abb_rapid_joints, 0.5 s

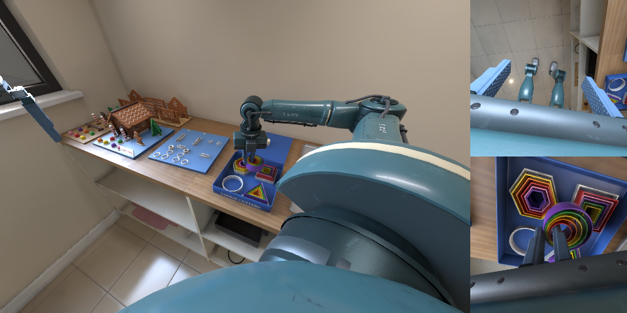R joints 68 86 -72 114 -93 87 -110, 365 -417 84, 0 0 -100, -68 -74 0, 14. L joints 122 12 -104 65 -59 98 -129, 511 57 323, 0 0 -100, 0 -100 0, 110. Torso joints 395. Base. Head -46 40. Camera 88 -61 482, 53 -55 -64, -72 -70 0
T_ROB_R: MoveAbsJ [67.5,86.1,-71.9,113.7,-93.2,86.6,-110.0], vmax, fine, tool0;
T_ROB_R: g_MoveTo 13.9;
T_ROB_L: MoveAbsJ [122.4,12.2,-104.2,65.1,-58.6,97.7,-129.0], vmax, fine, tool0;
T_ROB_L: g_MoveTo 110.0;
Set_torso [394.8];
Set_base [0.0,0.0,0.0];
Set_head [-45.8,40.1];

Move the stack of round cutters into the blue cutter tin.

T_ROB_R: MoveAbsJ [70.5,73.9,-73.6,119.4,-95.6,90.7,-112.0], vmax, fine, tool0;
T_ROB_R: g_MoveTo 10.3;
T_ROB_L: MoveAbsJ [122.4,12.3,-104.2,65.2,-58.6,97.6,-129.0], vmax, fine, tool0;
Set_base [-0.3,0.0,0.0];
